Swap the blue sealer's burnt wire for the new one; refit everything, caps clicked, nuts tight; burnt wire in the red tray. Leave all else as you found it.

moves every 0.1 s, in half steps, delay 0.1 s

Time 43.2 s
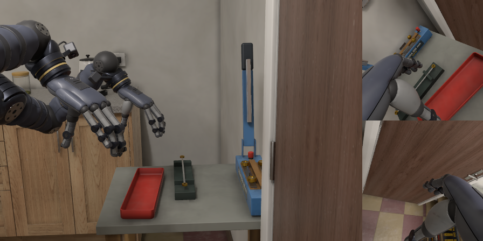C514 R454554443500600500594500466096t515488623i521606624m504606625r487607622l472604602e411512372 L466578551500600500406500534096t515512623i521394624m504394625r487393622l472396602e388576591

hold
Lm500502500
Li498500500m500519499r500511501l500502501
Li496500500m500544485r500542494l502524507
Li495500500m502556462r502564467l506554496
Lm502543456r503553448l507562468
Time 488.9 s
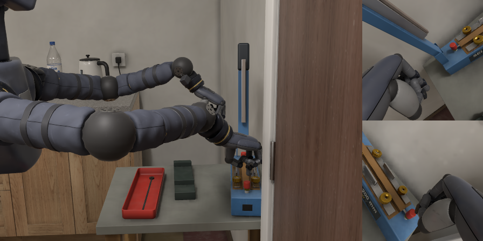C514 R539597515519598509590479539000t526548583i517552626m506544577r490540571l476538566e464547433 L525588605500600500401500512000t521456580i518453624m506457574r490460566l477462559e431561642

R500502500t498498499i500498499r500500497l501500495
R500506500t498498499i500498499m500500499
R498512499t498499499
R498514499i500499500
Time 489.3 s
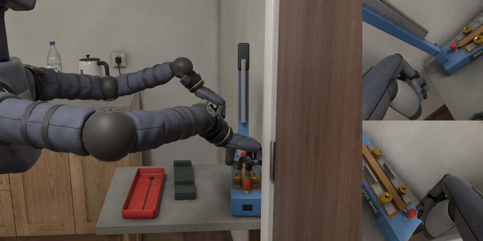C514 R539598515519598509590479539000t522544581i517548624m506543574r490540567l477538560e464547433 L525588605500600500401500512000t521456580i518453624m506457574r490460566l477462559e431561642

R500514500
R500514500
R498514499
R496512498e500500500
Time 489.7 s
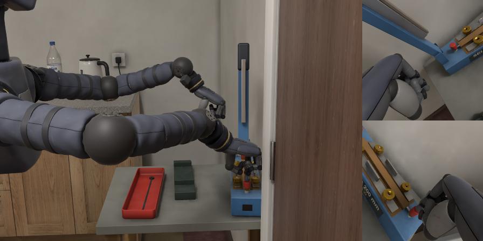C514 R539601515519598509590479538000t521544581i517548624m506543574r490540566l477538560e464549433 L525588605500600500401500512000t521456580i518453624m506457574r490460566l477462559e431561642

R495518496
R495524496
R496528494i500499500
R497530492
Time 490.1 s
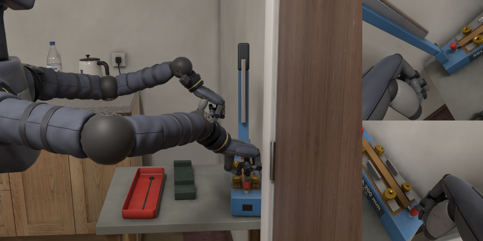C514 R538601515521597510589477538000t521544581i517550625m506543574r490540566l477538560e464549433 L524588605500600500401500512000t521456580i518453624m506457574r490460566l477462559e431561642

R494534493i500497499
R494534493496502505500
R497534492
Ri501496499
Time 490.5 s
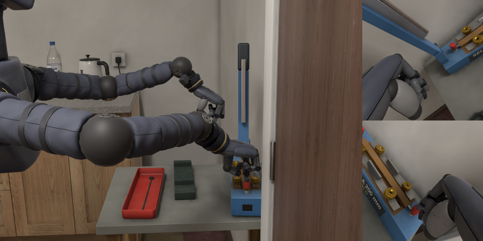C514 R538602514521597510589477538000t521544581i517551626m506543574r490540566l477538560e464549432 L524588605500600500401500512000t521456580i518453624m506457574r490460566l477462559e431561642

R500534491i501495499
hold
R502534492i501493498
R503536495
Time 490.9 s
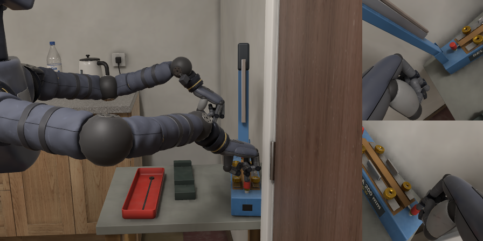C514 R538601514521597510589476538000t521544581i517552626m506543574r490540566l477538560e464549432 L524588605500600500401500512000t521456580i518453624m506457574r490460566l477462559e431561642

Ri501492497
R498534495
R495534496i501493498
R493534497
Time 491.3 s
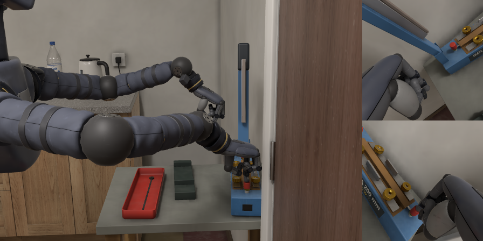C514 R539602515521597510590477538000t521544580i517548624m506543574r490540566l477538560e464549433 L524588605500600500401500512000t521456580i518453624m506457574r490460566l477462559e431561642

R491534496i501495498
R493534492
R495536491i501492497
R498536490i501492497
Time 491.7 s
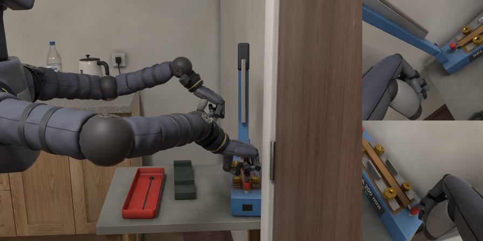C514 R538601514522597510590476538000t521544581i517552626m506543574r490540566l477538560e464549432 L524588605500600500401500512000t521456580i518453624m506457574r490460566l477462559e431561642

R501536489
R502536490i501491497
R504536491i502491497
R503536493i502490496
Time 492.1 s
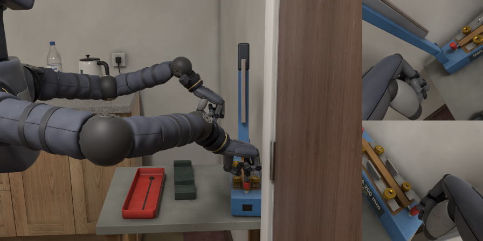C514 R538601514522597510589476538000t521544581i517551625m506543574r490540566l477538560e464549432 L524588605500600500401500512000t521456580i518453624m506457574r490460566l477462559e431561642

R502536496i502490496
R496536498
R492534498i501490496
R493532497
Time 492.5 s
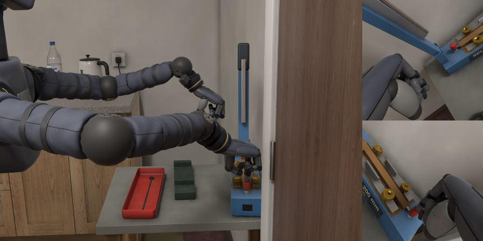C514 R539601514521597510590477538000t521544581i518548625m506543574r490540566l477538560e464549433 L524588605500600500401500512000t521456580i518453624m506457574r490460566l477462559e431561642

R496528494i502490496
R498520495
R499512497
R500504500
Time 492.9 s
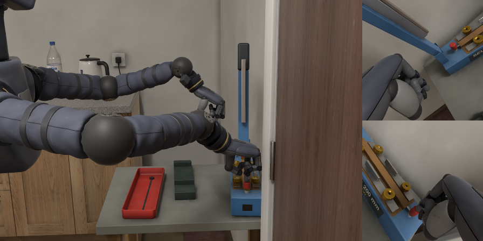C514 R539601514520597509590478538000t521544581i518547624m506543574r490540566l477538560e464549433 L524588605500600500401500512000t521456580i518453624m506457574r490460566l477462559e431561642

R499496502i501492497
R499490502
R502482501i499501500
R500482500i499505502
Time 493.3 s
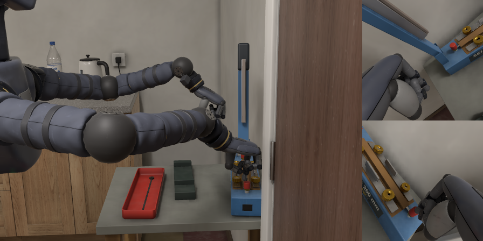C514 R539600515519598508590479538000t521544580i518542622m506543574r490540566l477538560e464548434 L525588605500600500401500512000t521456580i518453624m506457574r490460566l477462559e431561642

R500484500i499504501
R500490500i499505502
hold
hold
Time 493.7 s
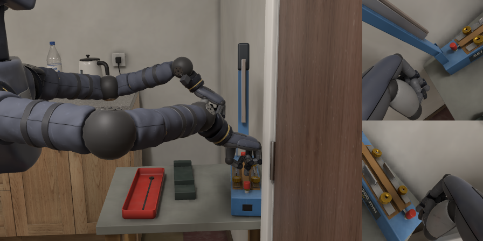C514 R539597515519598508590479538000t521544580i518546624m506543574r490540566l477538560e464546434 L525588605500600500401500512000t521456580i518453624m506457574r490460566l477462559e431561642

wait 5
R488486492
R473468481
R453452467
R439444456
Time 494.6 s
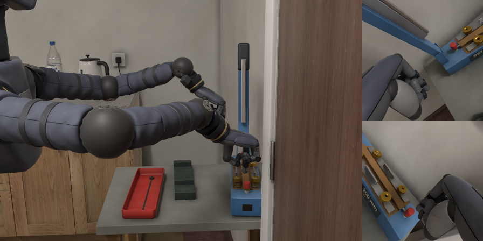C514 R537595514519598508590479538000t521544580i517548625m506543574r490540566l477538560e463544431 L525588605500600500401500512000t521456580i518453624m506457574r490460566l477462559e431561642

R433440454
R437444455
R450456466
R465470475
